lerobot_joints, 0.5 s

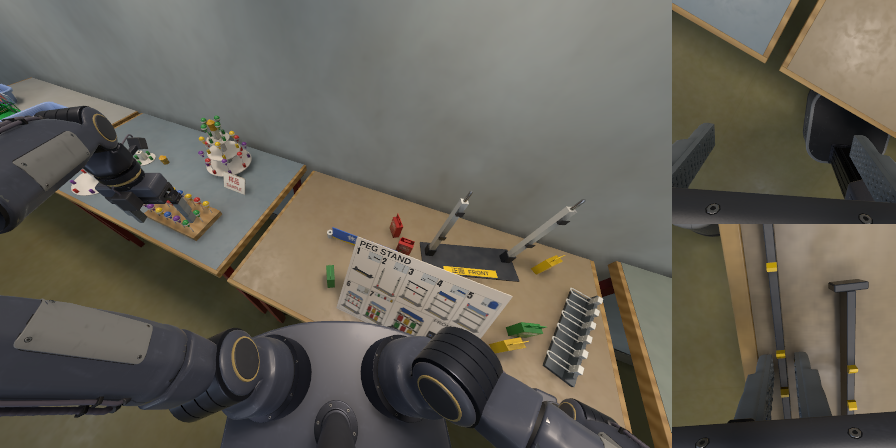R joints -36 -54 -129 118 -92 31 -94, -24 -498 18, 0 0 -100, 91 -41 0, 16. L joints 18 3 -2 93 -19 78 -17, 369 411 402, 0 0 -100, 0 -100 0, 110. Torso joints 567. Base. Head 0 54. Camera 43 -1 830, 58 0 -81, 0 -100 0
{"right_j1.pos": -35.5, "right_j2.pos": -54.1, "right_j3.pos": -128.5, "right_j4.pos": 117.9, "right_j5.pos": -92.1, "right_j6.pos": 30.9, "right_j7.pos": -94.4, "right_grip.pos": 15, "left_j1.pos": 18.0, "left_j2.pos": 3.3, "left_j3.pos": -2.0, "left_j4.pos": 92.8, "left_j5.pos": -19.1, "left_j6.pos": 77.6, "left_j7.pos": -17.0, "left_grip.pos": 100, "t1.pos": 566.6, "forward.pos": 0.0, "left.pos": 0.0, "turn_left.pos": 0.0, "pan.pos": 0.1, "tilt.pos": 54.4}

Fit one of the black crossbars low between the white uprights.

{"right_j1.pos": -35.3, "right_j2.pos": -55.3, "right_j3.pos": -128.1, "right_j4.pos": 117.7, "right_j5.pos": -93.6, "right_j6.pos": 31.6, "right_j7.pos": -93.6, "right_grip.pos": 0, "left_j1.pos": 18.1, "left_j2.pos": 3.3, "left_j3.pos": -2.1, "left_j4.pos": 92.9, "left_j5.pos": -19.1, "left_j6.pos": 77.4, "left_j7.pos": -16.9, "left_grip.pos": 100, "t1.pos": 567.3, "forward.pos": 0.0, "left.pos": -0.1, "turn_left.pos": 0.0, "pan.pos": 0.2, "tilt.pos": 54.4}
